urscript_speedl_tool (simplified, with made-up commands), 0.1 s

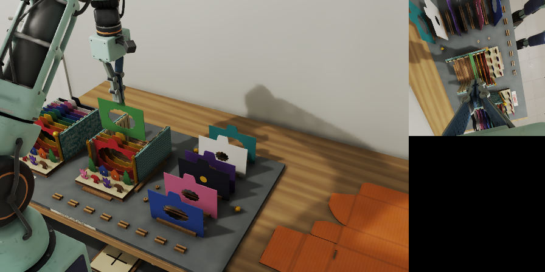R -244 555 1018, 0 100 0, -47 0 -88, 1. Base. Camera 1620, 0 56 83, 100 0 0

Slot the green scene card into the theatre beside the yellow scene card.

speedl(in_tool([-0.001, -0.011, 0.021, 0.00, 0.00, 0.00]), a=5)
rq_move(255)
set_base([0.000, 0.000, 0.00])
